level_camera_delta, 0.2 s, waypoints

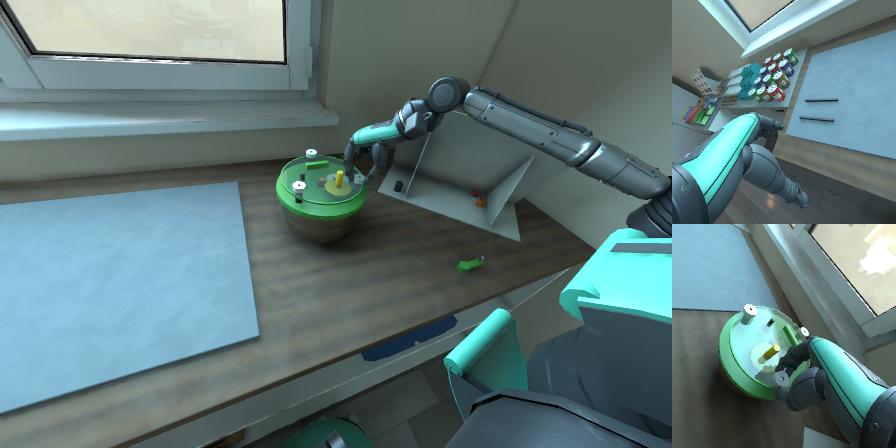R 88 295 454, -3 100 0, -88 -3 48, 16, tips 14 31 124, 24 62 125, 6 63 125, -9 40 60, -20 39 55. L -524 236 -79, 0 100 0, 90 0 -43, 96, tips 15 12 123, 21 -106 124, 4 -106 125, -13 -107 122, -28 -104 102. Base. Head -35 35. Camera 448, 8 70 71, 99 -12 0

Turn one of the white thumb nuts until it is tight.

R500500500501527500485t504526490i498488496m500486494r499500498l500500499 L500500500500500500500 B500500500
